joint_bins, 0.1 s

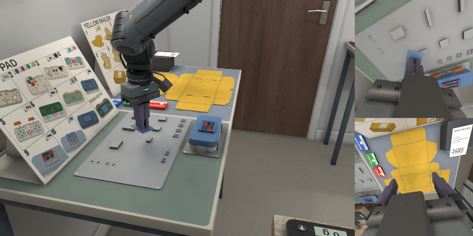R joints -8 -7 13 111 -25 -102 10, 370 -268 257, 0 0 -100, 0 -100 0, 94. L joints 1 38 -42 87 -46 -50 53, 282 258 76, 0 0 -100, -57 -82 0, 5. Torso joints 743. Base. Camera 9 964 470, 21 -87 -45, -97 -24 0

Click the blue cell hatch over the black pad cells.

128 128 128 128 128 128 128 255 126 133 116 137 138 126 112 12 128 128 128 128
